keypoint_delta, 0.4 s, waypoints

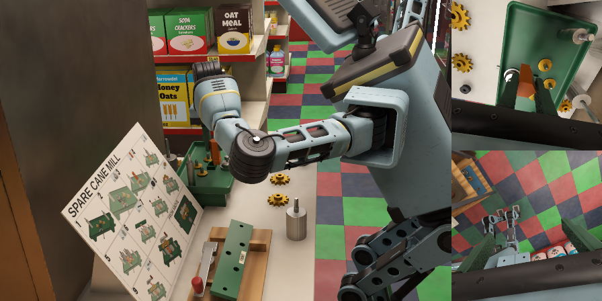R 358 442 1782, 0 100 0, 42 0 91, 110. L -72 602 1281, 1 100 -1, -99 1 17, 26. Base. Camera 741, -3 44 90, 100 7 0

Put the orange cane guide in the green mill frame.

R500500500500499500500500500 L481513537523500496473501505 B500500500
